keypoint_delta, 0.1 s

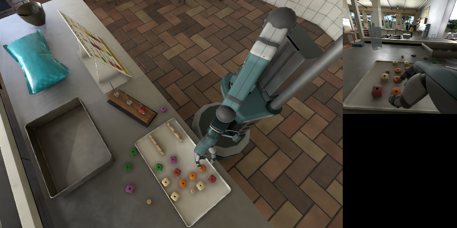R 141 752 129, 18 79 -58, -95 -1 -31, 25, tips 15 19 124, 15 74 126, 7 44 74. Camera 810, -1 90 44, 100 1 0

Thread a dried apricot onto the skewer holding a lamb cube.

R504503495499498499508498501t500500500i500500500m500500499
